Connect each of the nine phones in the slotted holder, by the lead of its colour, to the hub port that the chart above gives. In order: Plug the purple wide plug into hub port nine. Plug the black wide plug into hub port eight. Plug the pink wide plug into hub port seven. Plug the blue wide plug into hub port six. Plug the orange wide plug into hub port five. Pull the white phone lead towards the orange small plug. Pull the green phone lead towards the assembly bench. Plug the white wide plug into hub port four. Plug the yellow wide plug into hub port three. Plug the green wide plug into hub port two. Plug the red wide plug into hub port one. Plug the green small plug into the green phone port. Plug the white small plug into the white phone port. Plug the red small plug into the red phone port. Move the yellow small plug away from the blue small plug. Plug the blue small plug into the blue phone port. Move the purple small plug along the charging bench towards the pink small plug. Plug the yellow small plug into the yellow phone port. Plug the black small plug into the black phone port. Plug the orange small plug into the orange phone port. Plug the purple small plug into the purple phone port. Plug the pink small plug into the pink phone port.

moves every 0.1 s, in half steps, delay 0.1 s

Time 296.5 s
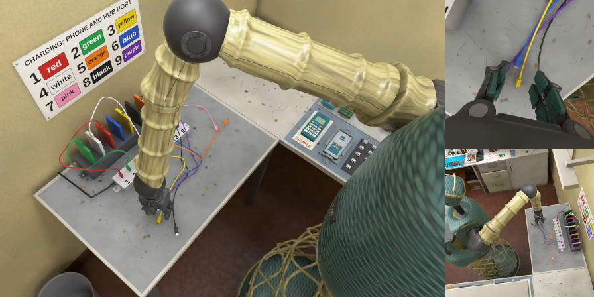C558 R467770357502600507597499477052e496596369

hold
R500500502
hold
R500500502
R500500502
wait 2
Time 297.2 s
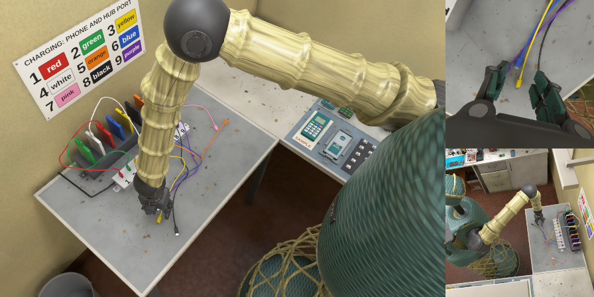C558 R467770358502600507597499477052e496596370

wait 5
R500500498
Re501502514
Re501504532
Re500508542
Re502508546
Re504510551
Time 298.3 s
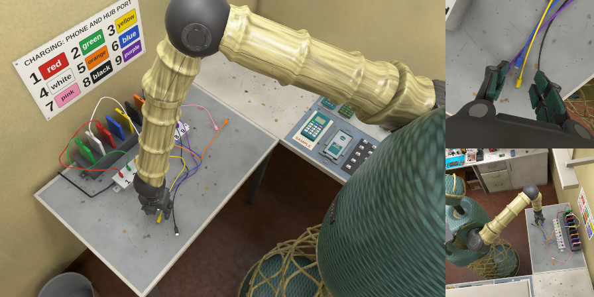C558 R467770358502600507597499477052e497598377

Re503514553
Re505516557
Re507520561
R500500502e508522563
R500500502500500500468e508524563
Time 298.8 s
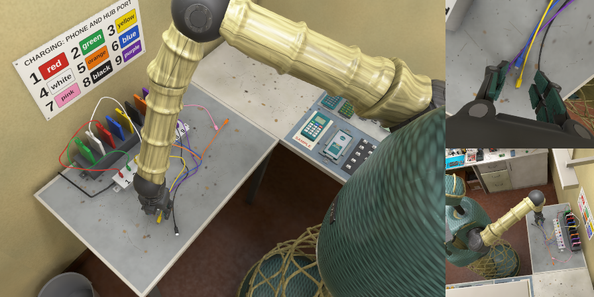C558 R467770358502600507597499477052e498603393

R502502500e505518537
R502504500502502502500e500506504
R504506496505502507500e493494467
R506506497509502509500
R508506495511502511500e488484431
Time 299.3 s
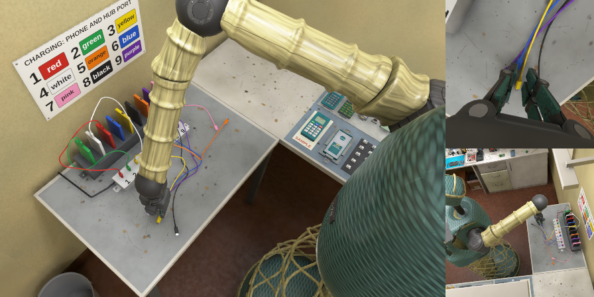C558 R468771358499600510597503476020e498603391

R506506497515504513500e489486423
R506508497517506516500e489490415
R508508495517504516500e491502441
R506508497515504513500e492518475
R502512496511502511500e492524495
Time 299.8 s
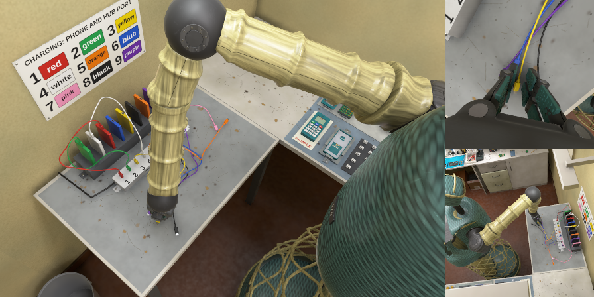C558 R470773357487596524595519474020e495603376

R500512500e496520504
R500508500
R500504500
hold
hold
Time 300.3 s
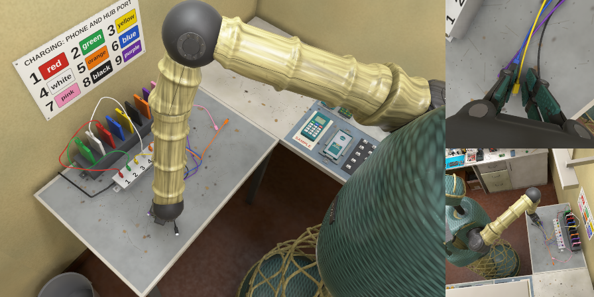C558 R470775357484595527594523475020e494606376

R502500500500502500489
R502500500
hold
hold
hold
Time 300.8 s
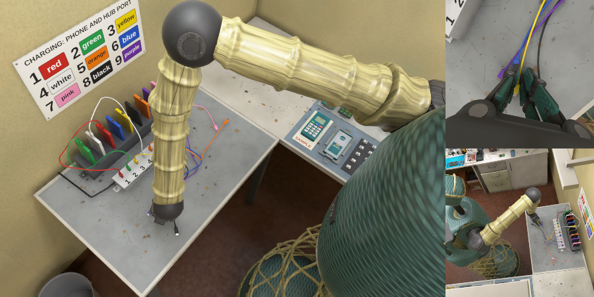C558 R470775357484595527594523474012e494606376

R500500502501498494500
R498502502497498488500
R496504500495498484500
R496506500496498482500
R494508499496498482500
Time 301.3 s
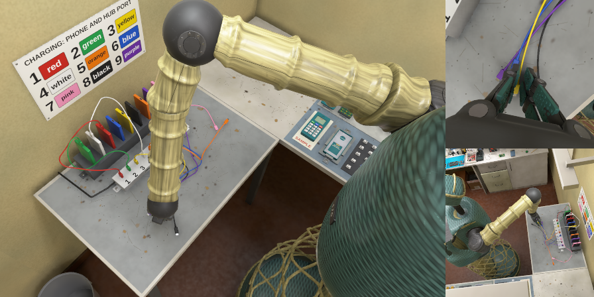C558 R470775357493597525596513475012e494606380

R496508500496498482500
R496510500497498486500
R498510500499500492500
hold
hold
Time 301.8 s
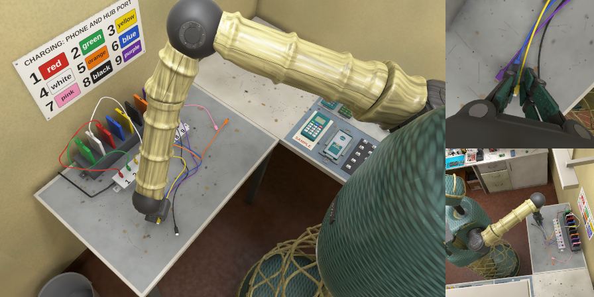C558 R469776357506597522597500475011e495611388

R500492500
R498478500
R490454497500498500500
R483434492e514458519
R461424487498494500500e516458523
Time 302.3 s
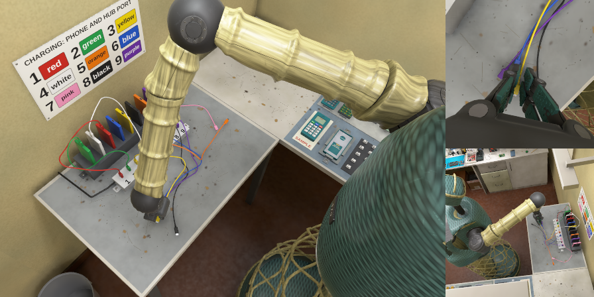C558 R467769357505597522597500476011e497604390

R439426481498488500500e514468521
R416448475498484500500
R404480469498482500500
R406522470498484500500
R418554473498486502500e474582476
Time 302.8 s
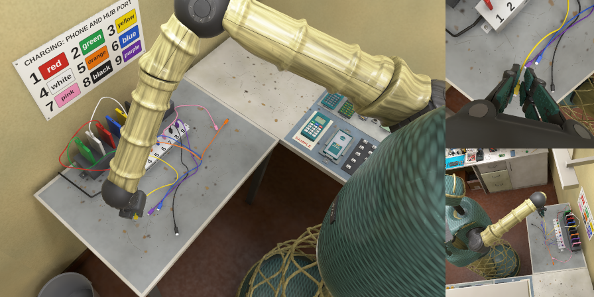C558 R447757351503598521599499489012e496606390

R443570481500490502500e478586480
R465568489
R484554495
R496536496
R500520498
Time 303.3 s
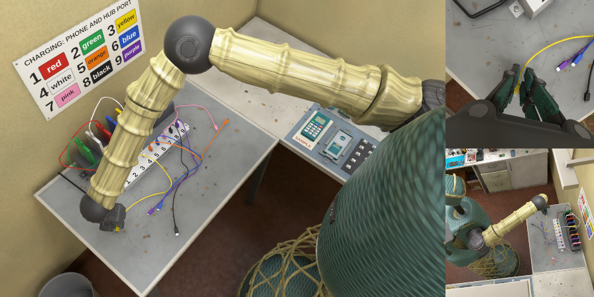C558 R436772347502598520600499494011e492623386

R500514500
R500510500
R500508498
hold
hold
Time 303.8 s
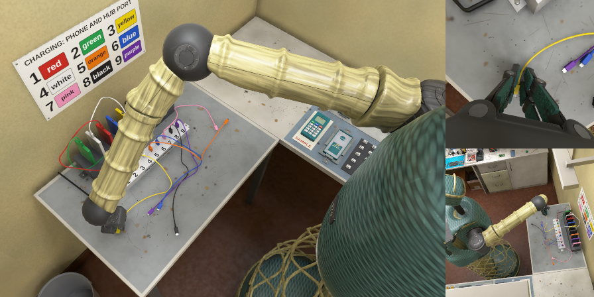C558 R436776347501598520600500494011e492625385

hold
R502500502
hold
R502500500
hold
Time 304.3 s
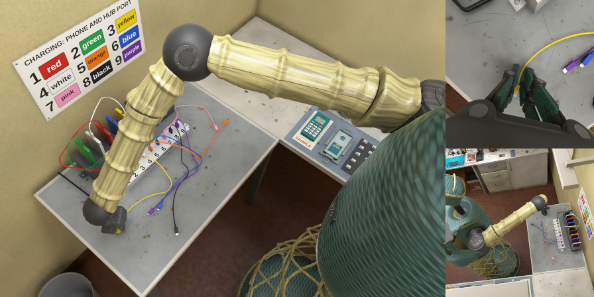C558 R436776347501598520600500494011e492625385

hold
hold
R500498500500500500510
hold
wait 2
R500496498
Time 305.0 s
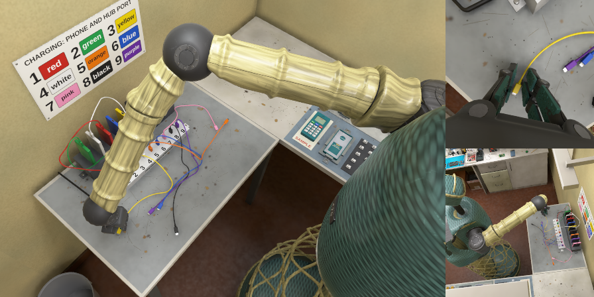C558 R436775347501598520600500494021e492625385

R500490498
R500480498
R500472500
R500470500500500500530
R502476500
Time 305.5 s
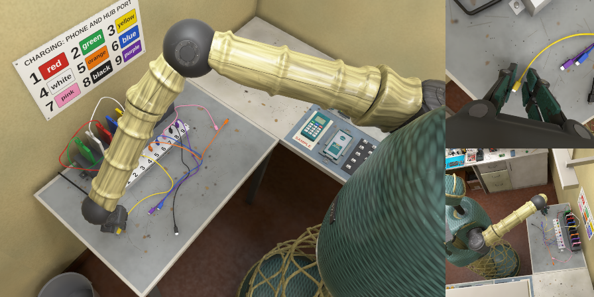C558 R436771347501598520600500494021e493620386

R502486500
Re503500512
R498498500
R500500500
hold
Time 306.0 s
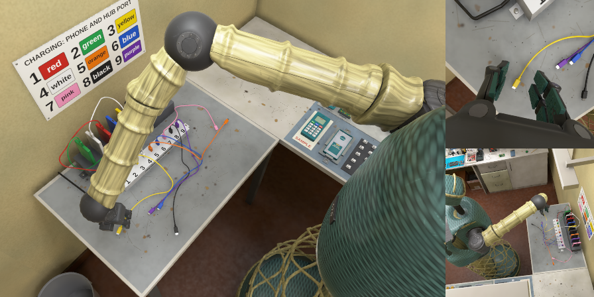C558 R436768347501598520600500494051e493619387

R500498500
R500500502
R500500502
hold
hold
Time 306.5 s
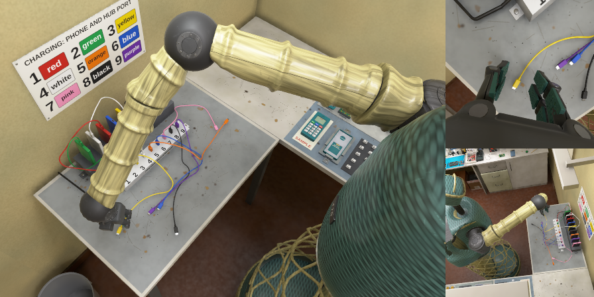C558 R436768347501598520600500494051e493619387

R500500498
R498500498
hold
hold
R502490500
R504478500
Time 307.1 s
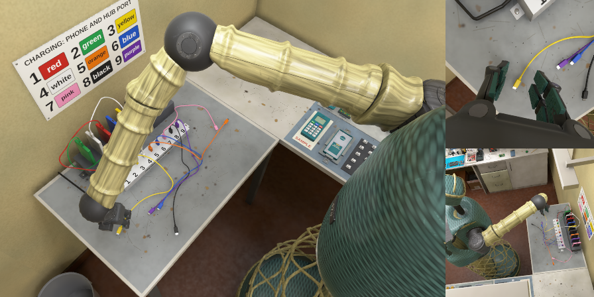C558 R436768347501598520600500494051e493619387

R508458505
R515442511498502500500
R532436525496508500500
R553442539492512501500e531434559
R568460552490516501500e536442571
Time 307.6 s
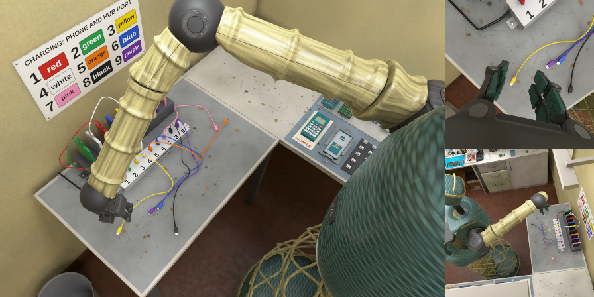C558 R441755351501598518600501490051e498604395

R575478559490520501500e536454569
R577498559490522501500e534468567
R575516557490522499500e530484565
R568540550492518499500e516506546
R552560543494512499500e502524524
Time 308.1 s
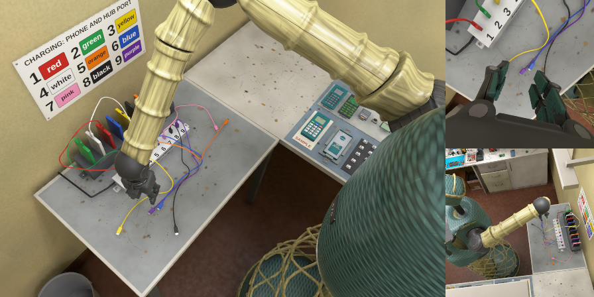C558 R461753366502600509596501472051e507596411

R532568527496506498500e490538505
R515564511e484542495
R506548503e485536491
R502530502e490526495
R502512500e496510498
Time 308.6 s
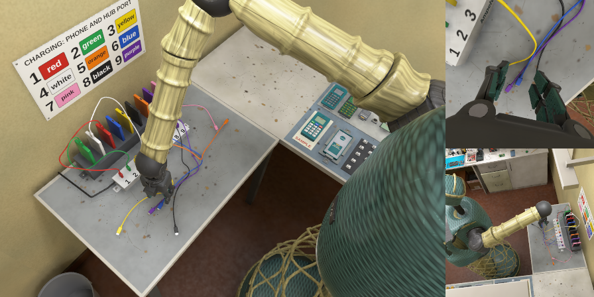C558 R468769371503600506595499468051e504606411

Re498502496
R498498498
hold
hold
hold
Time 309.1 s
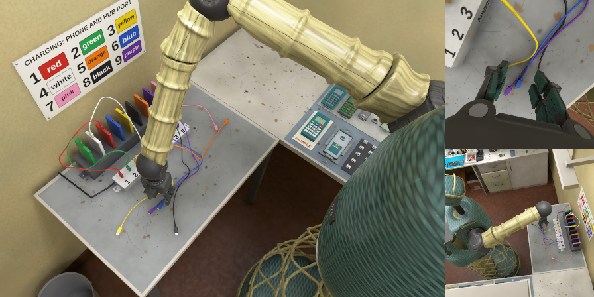C558 R468770371503600506595499468051e503606411

R502502498500500500468
R504506496
R507512495502504500500
R507516495504508500500
R507518495506516499500
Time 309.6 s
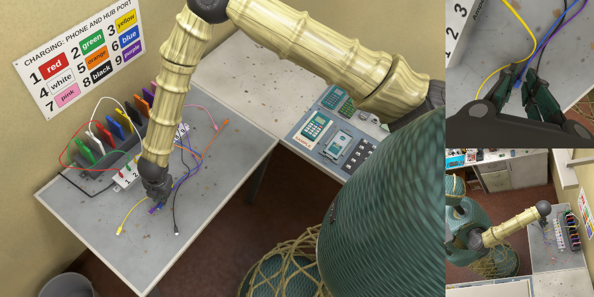C558 R469772370503600508594500465019e502607408

R508518495508524497500e486516475
R513514493508520497500
R519510490504512498500
R523508488502504498500
R519506490
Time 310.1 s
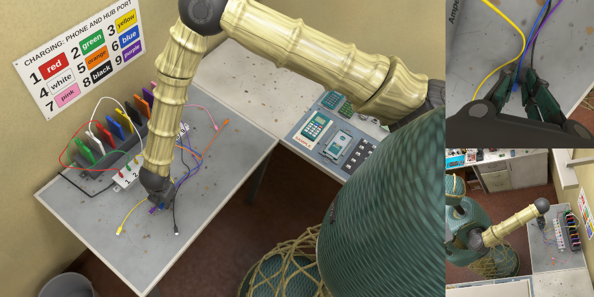C558 R473776368507599512588500453019e499609401

R509506493
R502506496
hold
R500502500
R500502500500500500490
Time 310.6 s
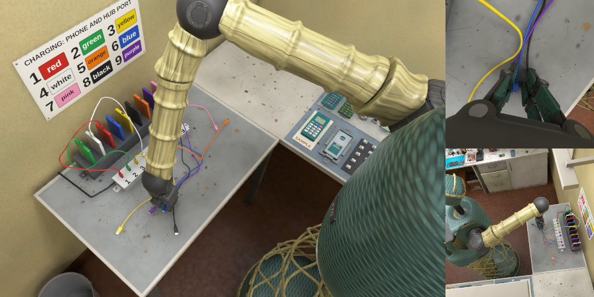C558 R474777367507599512588500453019e498609400

hold
hold
R500502500
hold
hold
